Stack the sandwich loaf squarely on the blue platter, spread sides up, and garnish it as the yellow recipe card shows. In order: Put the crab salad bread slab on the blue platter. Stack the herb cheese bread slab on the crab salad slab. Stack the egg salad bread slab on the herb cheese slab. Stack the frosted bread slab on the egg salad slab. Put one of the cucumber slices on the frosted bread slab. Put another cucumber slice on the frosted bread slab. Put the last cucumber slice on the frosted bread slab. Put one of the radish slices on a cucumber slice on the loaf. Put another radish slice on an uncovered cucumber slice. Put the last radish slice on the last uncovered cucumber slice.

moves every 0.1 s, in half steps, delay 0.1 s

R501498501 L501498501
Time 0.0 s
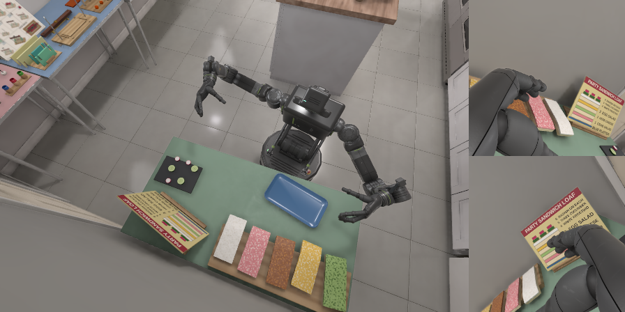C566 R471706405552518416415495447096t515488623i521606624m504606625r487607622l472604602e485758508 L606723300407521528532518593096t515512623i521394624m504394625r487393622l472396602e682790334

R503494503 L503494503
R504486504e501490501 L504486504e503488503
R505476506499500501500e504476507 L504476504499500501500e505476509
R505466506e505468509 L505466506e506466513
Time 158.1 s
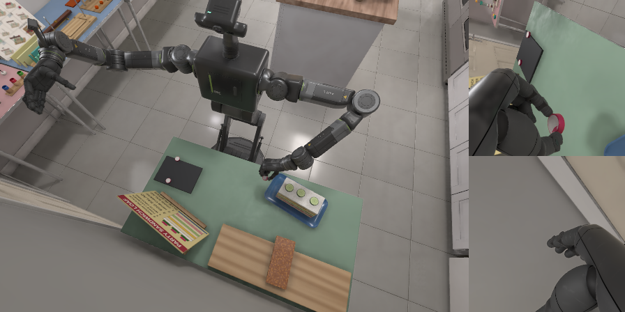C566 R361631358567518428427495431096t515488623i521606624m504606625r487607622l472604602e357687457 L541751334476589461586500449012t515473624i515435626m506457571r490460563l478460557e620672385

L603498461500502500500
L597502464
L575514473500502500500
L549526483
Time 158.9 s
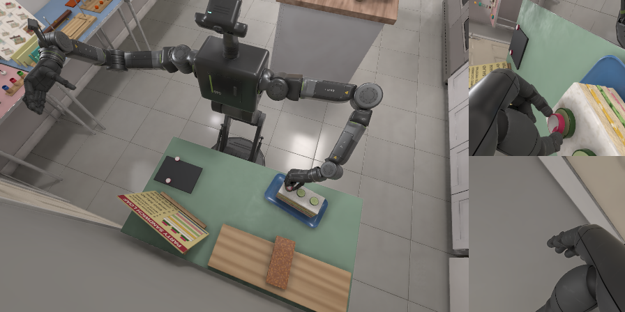C566 R361631358567518428427495431096t515488623i521606624m504606625r487607622l472604602e357687457 L562757327476589461585500447012t515473624i515435626m506457571r490460563l478460557e620670387

hold
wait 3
L499498499
L497498497
hold
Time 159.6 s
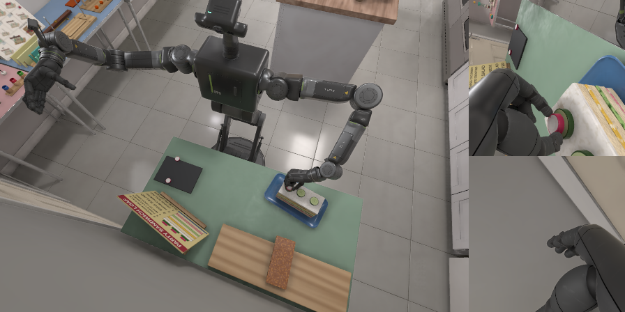C566 R361631358567518428427495431096t515488623i521606624m504606625r487607622l472604602e357687457 L562757327476589461585500447012t515473624i515435626m506457571r490460563l478460557e620671387

hold
hold
Li500501499
Lt500502501i500497500m500500501r500500501l501500501
Lt500505501i500493500m500500502r500500502l500500502
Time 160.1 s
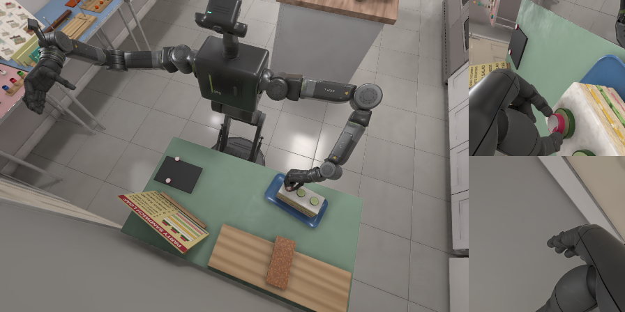C566 R361631358567518428427495431096t515488623i521606624m504606625r487607622l472604602e357687457 L561757327476589461585500447012t515473624i515435625m506457571r490460563l478460557e620671387

Lt500506500i500493500m500500502
Lt500504500m500500502r500500502
Ll501501501
hold
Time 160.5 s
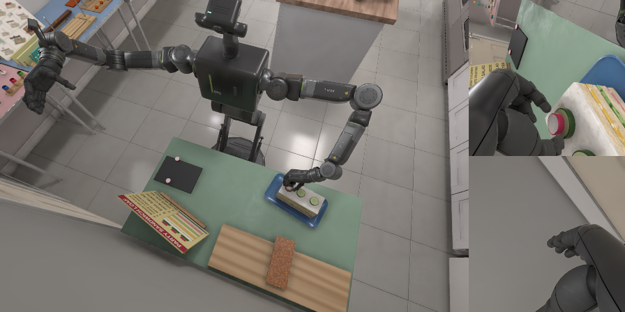C566 R361631358567518428427495431096t515488623i521606624m504606625r487607622l472604602e357687457 L561757327476589461585500447022t515479625i516428625m506457574r490460566l479461560e620671387

hold
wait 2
L490484504500502500500
L477470507499506501500
L448470517497510503500e501504501
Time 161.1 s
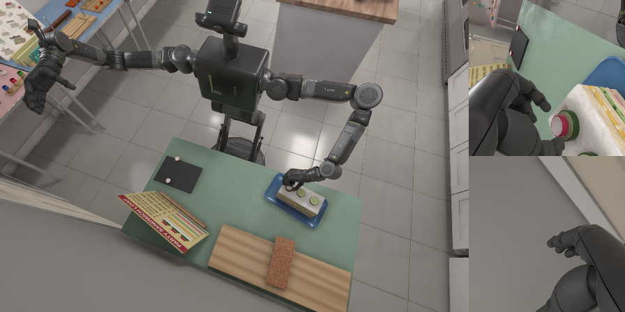C566 R361631358567518428427495431096t515488623i521606624m504606625r487607622l472604602e357687457 L559754328475589461584500446022t515479625i516428625m506457574r490460566l479461560e620670387

L421478528497514503500
L403482533496518504500
L399488534496520504500t500498500
L398492533494518505500t500499500i499501500
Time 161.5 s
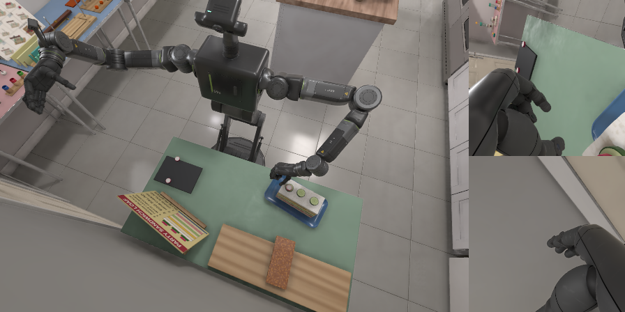C566 R361631358567518428427495431096t515488623i521606624m504606625r487607622l472604602e357687458 L537750335467586462575500434021t515478625i515428625m506457574r490460566l479461560e620675384

L398498533495518507500
L398500536495520507500i500501500
L396498537495520507500
L398498536496518504500
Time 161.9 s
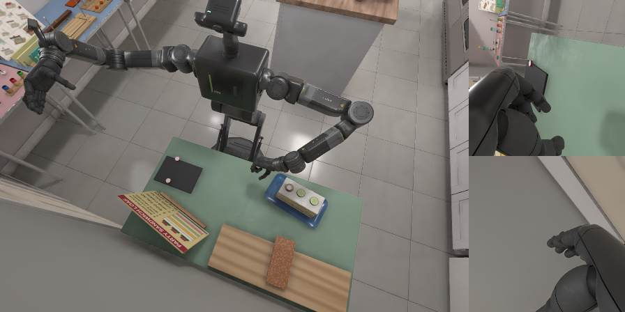C566 R361631358567518428427495431096t515488623i521606624m504606625r487607622l472604602e357687457 L517750342459584464567501425020t515478625i515428625m506457574r490460566l479461560e616690375

L396498534496518504500
L399500534494520505500
L399500534495520507500
L398500536495520507500
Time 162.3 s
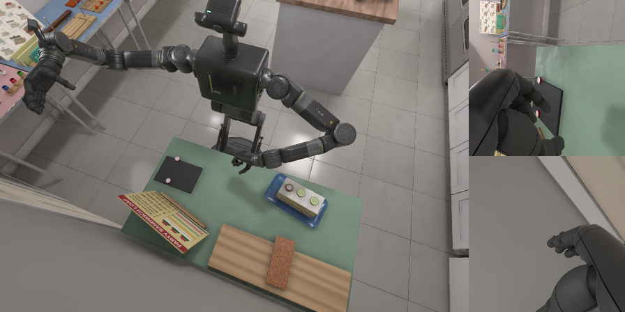C566 R361631358567518428427495431096t515488623i521606624m504606625r487607622l472604602e357687457 L491750350450581468554500416020t515478625i515428625m506457574r490460566l479461560e602709363

L399498534494518505500e409560444
L399498534496518504500e404550447
L399498534496520504500
L400500536495520507500
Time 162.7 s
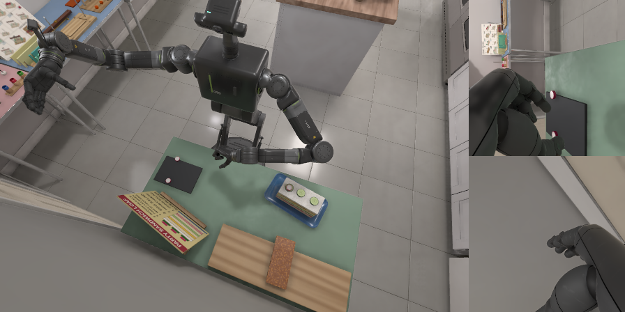C566 R360631358567518428427495431096t515488623i521606624m504606625r487607622l472604602e357687457 L471750357444578472542498409020t515478625i515428625m506457574r490460566l479461560e581721351

L400500536495518507500
L402500535494518505500
L400502536494520505500
L403514533495518507500
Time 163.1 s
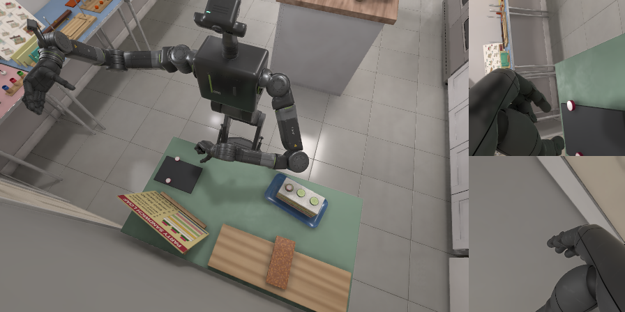C566 R360631358567518428427495432096t515488623i521606624m504606625r487607622l472604602e357687457 L448750365438575478529496404020t515478625i515428625m506457574r490460566l479461560e557728346

L408528532495518507500
L415546531496516504500
L421562528496514504500
L434574525497512506500
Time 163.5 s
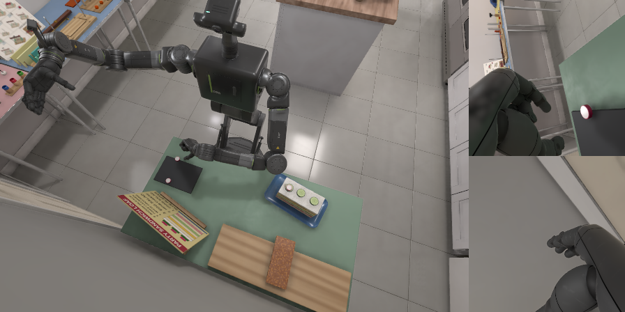C566 R360631358567518428427495431096t515488623i521606624m504606625r487607622l472604602e357687457 L428760371433572483517493402020t515478625i515428625m506457574r490460566l479461560e538733349

L444578521497512506500
L460564515497508503500
L474544510499504501500
L490522507499502501500
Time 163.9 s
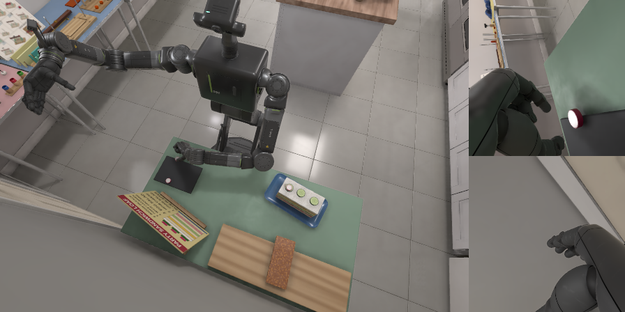C566 R360631358567518428427495431096t515488623i521606624m504606625r487607622l472604602e357687457 L418774375431571487511492401020t515478625i515428625m506457574r490460566l479461560e528738354

hold
L503498500
hold
hold
hold
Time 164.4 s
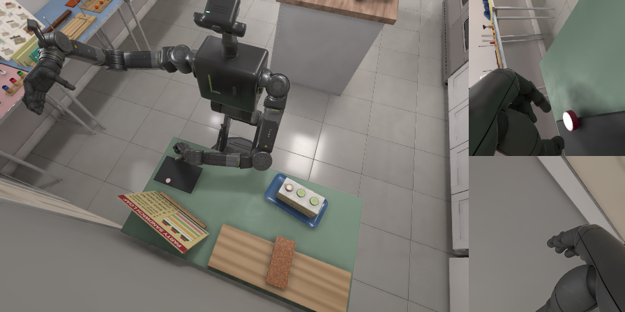C566 R360631358567518428427495431096t515488623i521606624m504606625r487607622l472604602e357687457 L417775375430570487511492401020t515478625i515428625m506457574r490460566l479461560e528738355

L503496500
L504496502
hold
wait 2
L496508498
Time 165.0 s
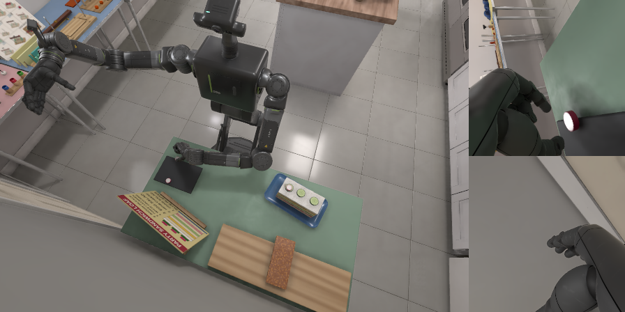C566 R360631358567518428427495431096t515488623i521606624m504606625r487607622l472604602e357687457 L417775375430570487511492401020t515478625i515428625m506457574r490460566l479461560e528738355

L490520498
L490524498
L494520500
L497516500
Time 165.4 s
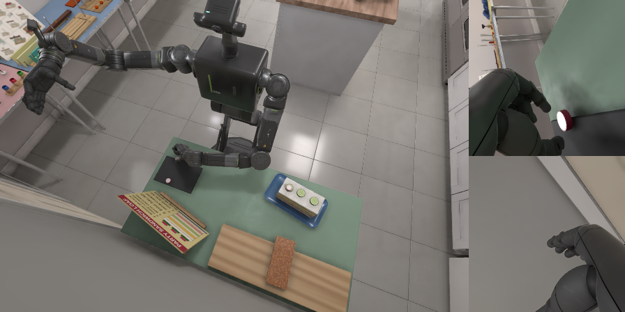C566 R360631358567518428427495431096t515488623i521606624m504606625r487607622l472604602e357687457 L415779375430570487511492401020t515478625i515428625m506457574r490460566l479461560e526739357

L500514500
hold
hold
hold
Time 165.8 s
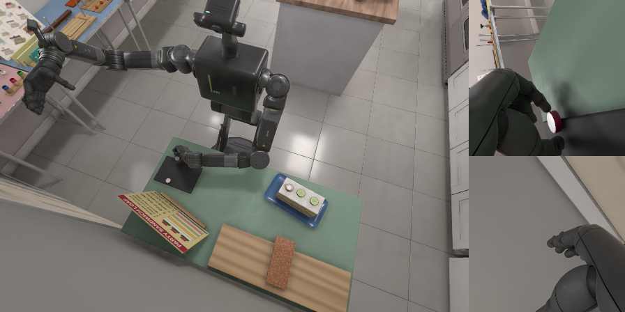C566 R360631358567518428427495431096t515488623i521606624m504606625r487607622l472604602e357687457 L415782375430570487511492401020t515478625i515428625m506457574r490460566l479461560e525740357

L503498500t500495500i500504500
L504500502
Lt500495500i500505500
Lt500495500i500505500
Lt500499500i500503500
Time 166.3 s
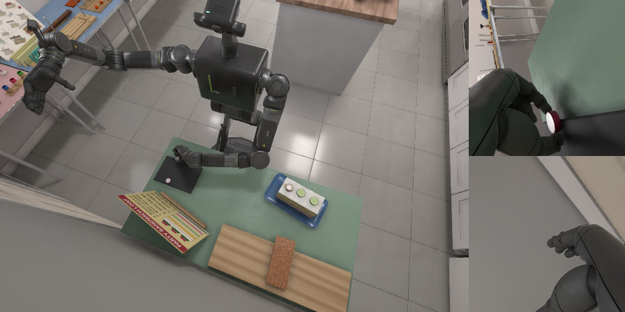C566 R360631358567518428427495431096t515488623i521606624m504606625r487607622l472604602e357687457 L415782375430570487511492401013t515473625i515433626m506457574r490460566l479461560e525740357

Lt500497499m500500499r500500499l500500499
Lt500496499i500503499m500500498r500500498
Ll500500498
L503496500r500500498
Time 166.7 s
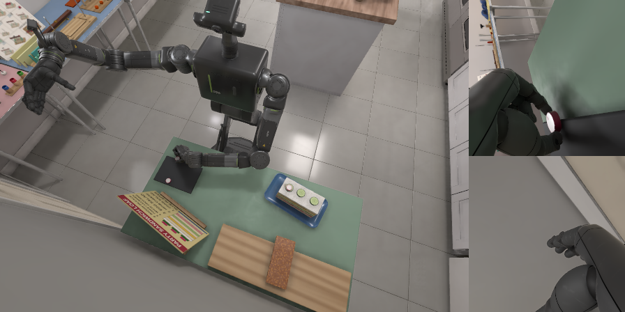C566 R360631358567518428427495431096t515488623i521606624m504606625r487607622l472604602e357687457 L415782375430570487511492401012t515472624i515433625m506457573r490460565l479461558e525740357

L506480497m500500499
L511460498
L527440491501496501500
L546426485501492501500
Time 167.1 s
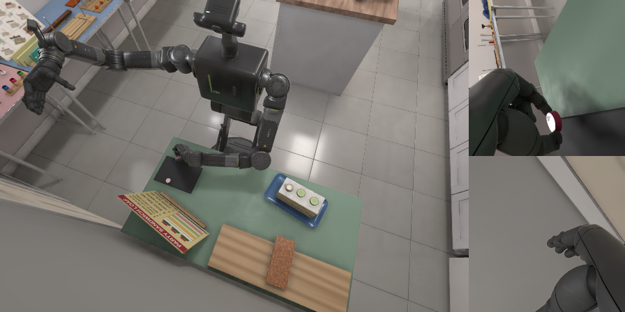C566 R360632358567517428427495431096t515488623i521606624m504606625r487607622l472604602e357687457 L418774374430570486512492401012t515472624i515434625m506457572r490460564l479461558e529738354

L558416480500492500500
L565410476500490500500
L574418474503488500500
L581430473503488500500
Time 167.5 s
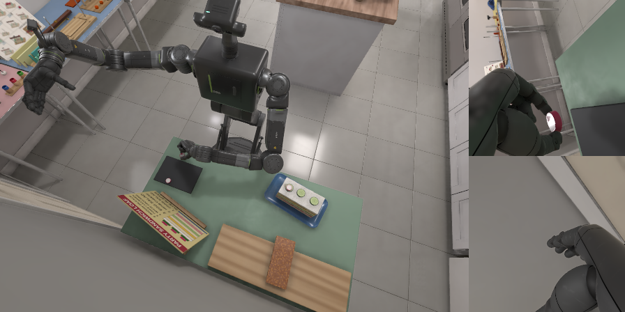C566 R360631358567518428427495431096t515488623i521606624m504606625r487607622l472604602e357687457 L431756369431570481520493402012t515472624i515434625m506457572r490460564l479461558e542732348

L591444469501486501500e590470483
L598462465501484501500
L604478463500484500500
L605492464500484500500
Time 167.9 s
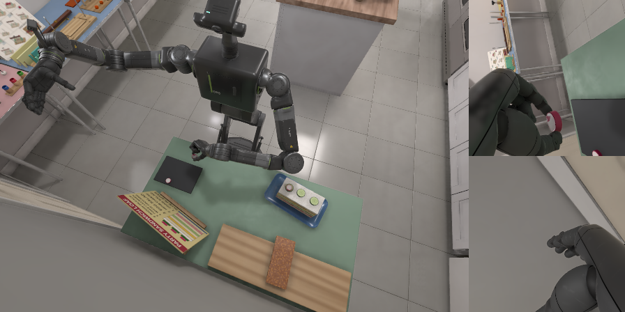C566 R360631358567518428427495431096t515488623i521606624m504606625r487607622l472604602e357687457 L455747360434570473532493406011t515472624i515434625m506457572r490460564l479461558e564726347

L607498463501482501500
L607500463501482501500
L604500463501484501500
L604500463503484500500
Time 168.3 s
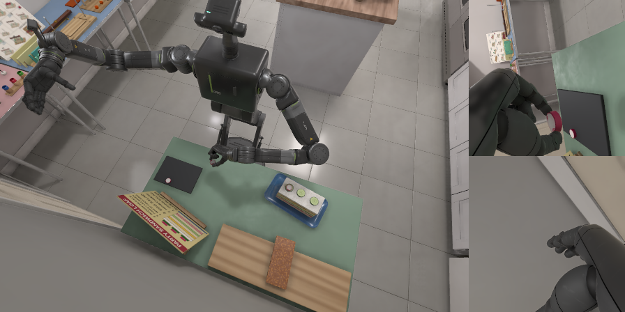C566 R361631358567517428427495431096t515488623i521606624m504606625r487607622l472604602e357687457 L478748352437570465544495411011t515472624i515434625m506457572r490460564l479461558e589719356

L605500462501482499500
L605500462500482500500
L605500462501482501500
L607498460501484501500
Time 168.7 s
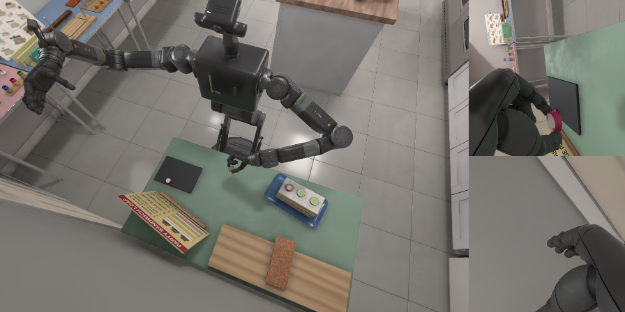C566 R361631358567517428427495431096t515488623i521606624m504606625r487607622l472604602e357687457 L498748345442570459555496416011t515472624i515434625m506457572r490460564l479461558e609704369

L605498459500484500500
L604500460500482500500
L604500460501482501500
L604500460501482501500
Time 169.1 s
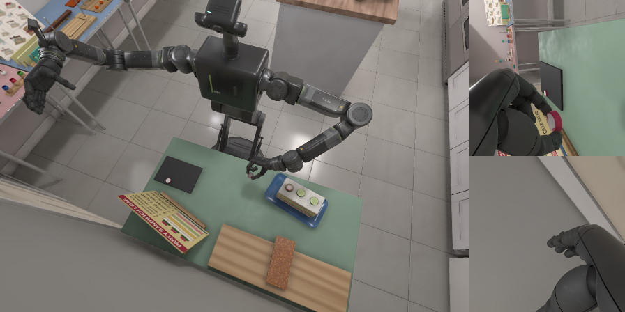C566 R361631358567518428427495431096t515488623i521606624m504606625r487607622l472604602e357687457 L521748336447570452565497424011t515472624i515434625m506457572r490460564l479461558e618682380

L603500461501484501500e511430536
L603498461501484501500e507448534
L603498461501482501500e504460529
L603500461501482499500e504470526
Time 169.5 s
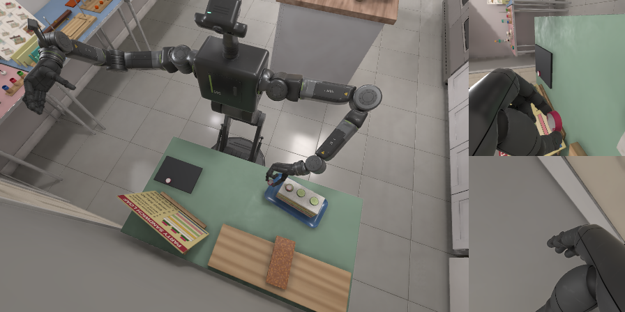C566 R361631358567518428427495431096t515488623i521606624m504606625r487607622l472604602e357687457 L544748328453570446574499433011t515472624i515434625m506457572r490460564l479461558e620669387

L603500461501484499500
L603502461501484501500
L601504460501482501500
L601508460501482499500
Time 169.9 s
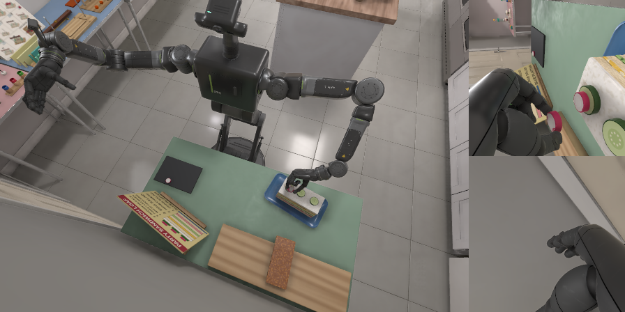C566 R361631358567518428427495431096t515488623i521606624m504606625r487607622l472604602e357687457 L570748318461570441583500445011t515472624i515434625m506457572r490460564l479461558e621666390

L603512461501482499500
L594516464500484500500
L571526471500488500500
L546534480500492500500
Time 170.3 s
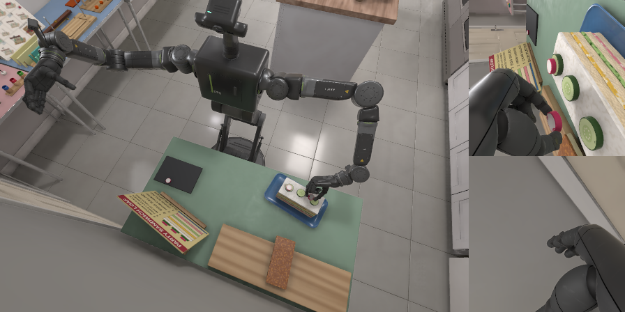C566 R361631358567518428427495431096t515488623i521606624m504606625r487607622l472604602e357687457 L587752312466570437588500453011t515472624i515434625m506457572r490460564l479461558e621670388

L522532491
L506524497
hold
L499502501501498499500
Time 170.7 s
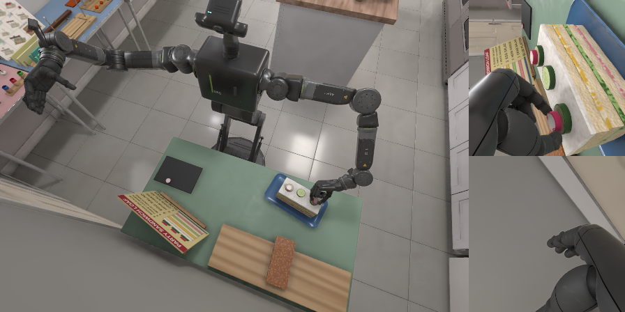C566 R361631358567518428427495431096t515488623i521606624m504606625r487607622l472604602e357687457 L590757310467570437589500454011t515472624i515434625m506457572r490460564l479461558e620674386

hold
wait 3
L496500498
hold
hold
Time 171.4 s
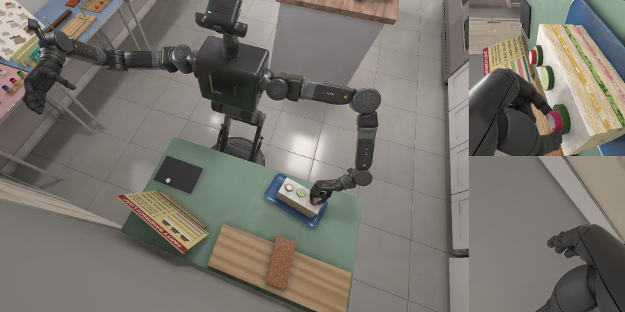C566 R361631358567518428427495431096t515488623i521606624m504606625r487607622l472604602e357687457 L590758310468571437589500455011t515472624i515434625m506457572r490460564l479461558e620674386

hold
Lt501498500i500502500
Lt501502500i500499500m500500501r500500501l500500501
Lt501506500i500495500m500500502r500500502l500500502
Lt500507500i500494500
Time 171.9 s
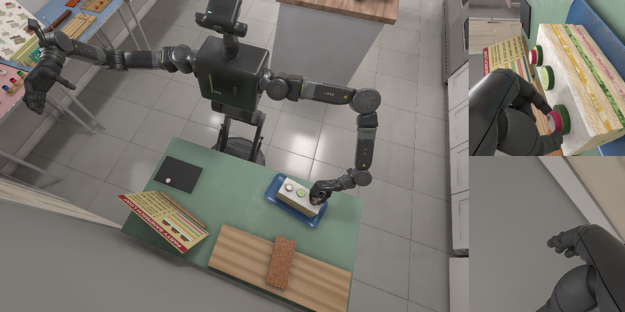C566 R361631358567518428427495431096t515488623i521606624m504606625r487607622l472604602e357687457 L590758310468571437589500455015t515474625i515432625m506457573r490460565l479461558e620674386

Lm500500502
Lr500500501
hold
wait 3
L490482501
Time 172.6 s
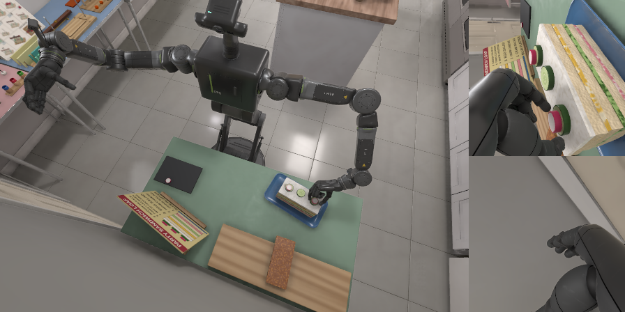C566 R361631358567518428427495431096t515488623i521606624m504606625r487607622l472604602e357687457 L590758310468571437589500455022t515479625i515427626m506457575r490460566l479461559e620674386

L479466503500502500500
L451458509500506500500
L421460514500508500500
L403464518500510500500
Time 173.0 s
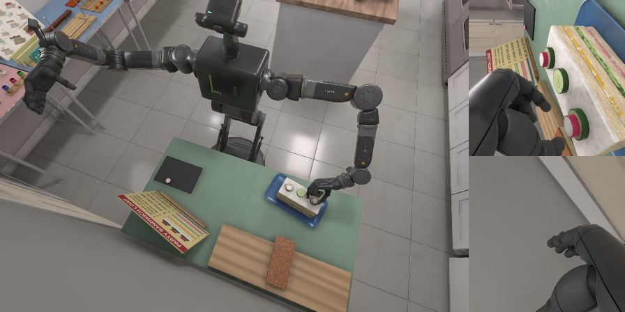C566 R361631358567518428427495431096t515488623i521606624m504606625r487607622l472604602e357687457 L580750312466571438588500452022t515479625i515427626m506457575r490460566l479461559e621669389

L397470520500512500500
L396480519500512500500
L394488520500510500500
L394494520499510501500
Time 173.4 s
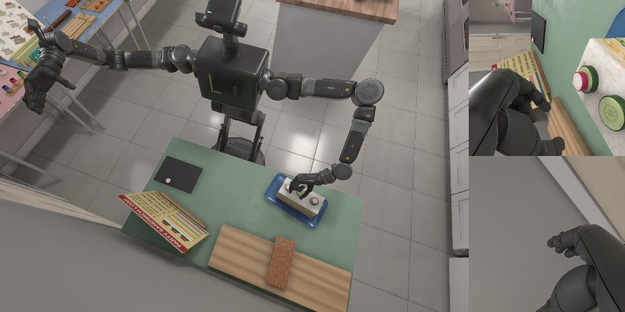C566 R361631358567518428427495431096t515488623i521606624m504606625r487607622l472604602e357687457 L560746316462571441584500445022t515479625i515427626m506457575r490460566l479461559e620668388

L391496520499512501500
L391498520501512501500
L391500520501512501500
L393500521500512500500
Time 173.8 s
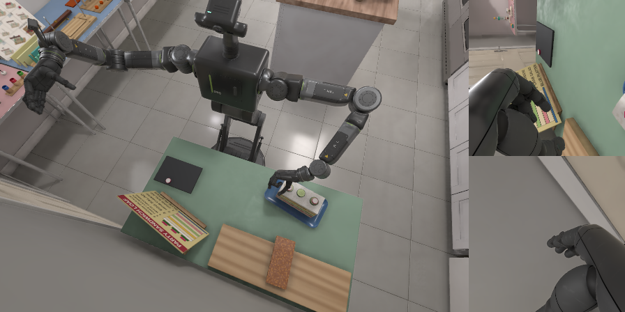C566 R361631358567518428427495431096t515488623i521606624m504606625r487607622l472604602e357687457 L533745321456571445578500438022t515479625i515427626m506457575r490460566l479461559e619678381

L391498520500512500500
L394498520500510500500e471590456
L396498519500510500500
L393498519500512500500
